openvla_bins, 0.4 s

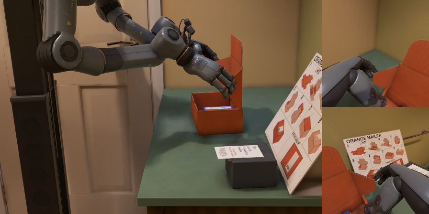R 189 -69 1394, 48 58 66, 65 26 -71, 63, tips 17 7 124, 27 86 125, 6 86 125, -16 87 121. L 183 -150 1643, 53 84 -15, -56 21 -80, 62, tips 17 -7 124, 27 -86 125, 6 -86 125, -16 -86 121. Base. Camera 544, -4 -95 -31

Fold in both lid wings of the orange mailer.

150 136 101 137 48 76 167 128 128 128 128 128 128 128 128 128 128 128 128 146 116 161 124 225 130 166 128 128 128 128 128 128 128 127 128 128 128 128 128 128 128
